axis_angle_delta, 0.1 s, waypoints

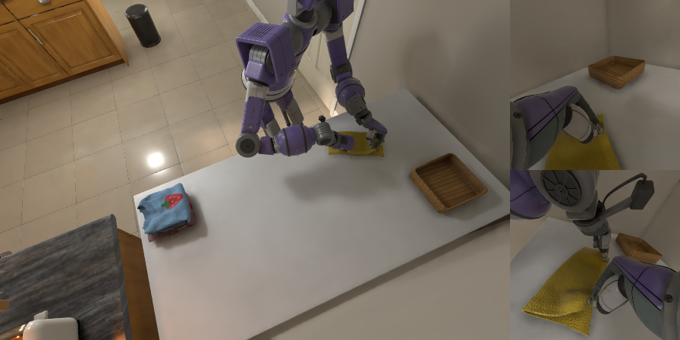R 381 -88 849, -13 21 -97, 80 60 3, 0, tips 16 39 123, 16 55 124, 7 45 63, -11 44 55. L 492 2 848, 29 -31 -91, -77 -64 -2, 0, tips 18 -41 123, 17 -57 124, 7 -45 63, -10 -43 56. Base. Camera 565 -756 1833, -37 30 -88, 75 66 -9

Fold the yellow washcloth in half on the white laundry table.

right position: 0.3 -0.4 -1.0; rotation: -0.94 -0.18 -0.28 0.2; thumb: 0.4 3.3 -1.7; index: 0.7 -3.1 -1.8; middle: 0.0 -0.1 0.1; ring: 0.0 0.0 0.0
left position: 0.3 -0.4 -1.0; rotation: 0.69 -0.11 0.72 0.6; thumb: 0.2 -3.1 -1.7; index: 0.6 3.1 -1.7; middle: 0.0 0.0 0.0; ring: 0.0 0.1 0.1
base: 0.0 0.0 0.0
